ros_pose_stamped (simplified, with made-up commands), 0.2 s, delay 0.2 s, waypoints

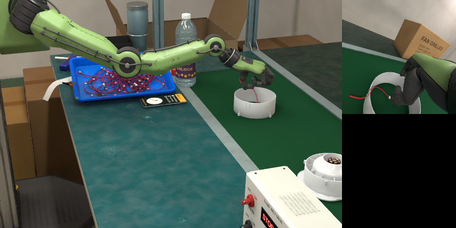R 785 -360 73, 30 0 -95, 84 -47 26, 17, tips 17 24 107, 17 70 108, 6 44 72, -10 40 64. Camera 25 -1896 781, 25 87 -43, 96 -28 0
pose: {position: {x: 0.7847, y: -0.3596, z: 0.0733}, orientation: {x: 0.847, y: 0.510, z: 0.129, w: 0.077}}
gripper: {position: 0.0173}
thumb: {thumb_x: 0.0170, thumb_y: 0.0244, thumb_z: 0.1065}
index: {index_x: 0.0169, index_y: 0.0696, index_z: 0.1076}
middle: {middle_x: 0.0065, middle_y: 0.0436, middle_z: 0.0723}
ring: {ring_x: -0.0101, ring_y: 0.0401, ring_z: 0.0645}

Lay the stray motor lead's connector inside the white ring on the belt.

pose: {position: {x: 0.7557, y: -0.3403, z: 0.1278}, orientation: {x: 0.824, y: 0.539, z: 0.127, w: 0.122}}
gripper: {position: 0.0172}
thumb: {thumb_x: 0.0164, thumb_y: 0.0235, thumb_z: 0.1068}
index: {index_x: 0.0170, index_y: 0.0701, index_z: 0.1074}
middle: {middle_x: 0.0065, middle_y: 0.0436, middle_z: 0.0743}
ring: {ring_x: -0.0101, ring_y: 0.0399, ring_z: 0.0657}
